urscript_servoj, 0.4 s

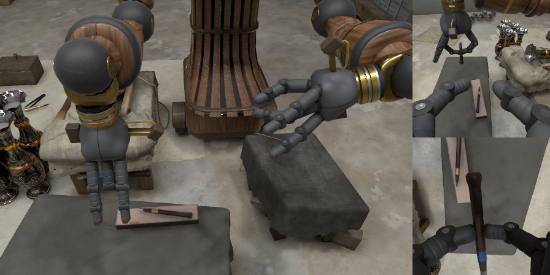R joints 46 7 62 5 -107 -3, 682 -298 239, 1 0 -100, 100 -1 1, 6, tips 0 -14 128, 23 87 141, 0 9 130, -23 87 141. L joints 46 -5 57 69 -100 6, 650 -31 369, -16 -94 -32, -98 19 -8, 26, tips 0 23 145, 23 -102 129, 0 -21 147, -23 -102 129. Torso joints 360. Camera 1058 -163 684, -73 6 -68, 8 100 0
servoj([0.7971, 0.1173, 1.0863, 0.0900, -1.8740, -0.0510]) # right
rq_move(244) # right
set_thumb([0.000, -0.014, 0.128]) # right
set_index([0.023, 0.087, 0.141]) # right
set_middle([0.000, 0.009, 0.130]) # right
set_ring([-0.023, 0.087, 0.141]) # right
servoj([0.8039, -0.0926, 0.9941, 1.2098, -1.7509, 0.1011]) # left
rq_move(203) # left
set_thumb([0.000, 0.023, 0.145]) # left
set_index([0.023, -0.102, 0.129]) # left
set_middle([0.000, -0.021, 0.147]) # left
set_ring([-0.023, -0.102, 0.129]) # left
set_torso([0.360])

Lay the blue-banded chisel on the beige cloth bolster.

servoj([0.6000, 0.2796, 1.2982, 0.2458, -1.9041, -0.0636]) # right
rq_move(255) # right
set_thumb([0.000, -0.009, 0.125]) # right
set_middle([0.000, 0.000, 0.125]) # right
servoj([0.8033, -0.0925, 0.9961, 1.2097, -1.7509, 0.1020]) # left
set_thumb([0.000, 0.022, 0.145]) # left
set_index([0.023, -0.102, 0.130]) # left
set_ring([-0.023, -0.103, 0.129]) # left
